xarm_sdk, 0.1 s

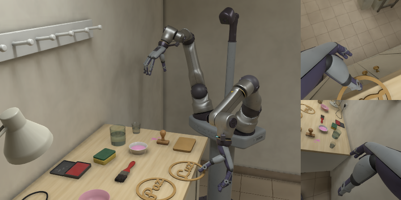R 395 -212 286, 0 0 -100, 100 0 0, 106, tips 16 -12 136, 28 115 137, 5 116 138, -18 116 134. L 652 469 -14, 65 -30 -70, 40 -64 65, 97, tips 17 2 138, 28 -110 138, 5 -112 138, -17 -110 134. Camera 1548 1228 732, -57 -75 -32, -79 61 -1
right.set_servo_cartesian([394.6, -212.0, 285.6, -180.0, 0.0, 90.0])
right.set_gripper_position(850)
right.move_thumb(16.4, -12.2, 135.7)
right.move_index(28.4, 114.7, 137.3)
right.move_middle(5.5, 115.8, 137.9)
right.move_ring(-17.6, 115.8, 133.9)
left.set_servo_cartesian([652.0, 469.2, -13.8, 136.8, -17.4, 47.3])
left.set_gripper_position(777)
left.move_thumb(16.7, 2.1, 137.9)
left.move_index(27.9, -110.1, 138.3)
left.move_middle(5.5, -111.8, 137.8)
left.move_ring(-17.1, -110.4, 133.8)

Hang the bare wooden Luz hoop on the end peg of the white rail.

left.set_servo_cartesian([654.1, 461.1, -15.2, 127.7, -14.3, 48.3])
left.set_gripper_position(659)
left.move_thumb(16.7, -1.5, 136.8)
left.move_index(26.9, -99.5, 138.3)
left.move_middle(5.5, -99.7, 137.8)
left.move_ring(-16.1, -99.0, 133.8)
